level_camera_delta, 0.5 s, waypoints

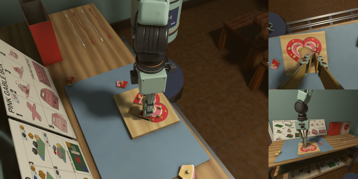R 49 759 548, 0 100 0, 14 0 -99, 10. Base. Camera 827, 0 76 65, 100 0 0

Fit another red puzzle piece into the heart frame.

R503513498500500500490
